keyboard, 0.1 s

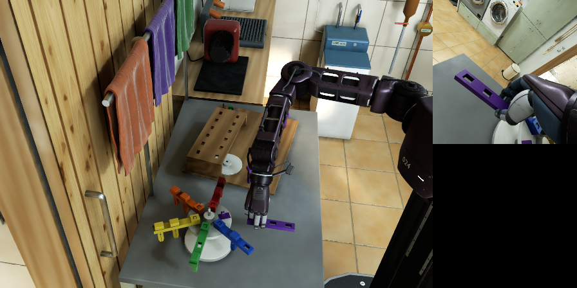R 141 961 796, -1 100 1, -17 0 -99, 16, tips 12 24 104, 20 53 105, 4 53 105, -9 35 47, -18 35 43. Base. Camera 1093, 1 65 76, 100 -2 0

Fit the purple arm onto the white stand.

> a17 r6 w10 q5 x15
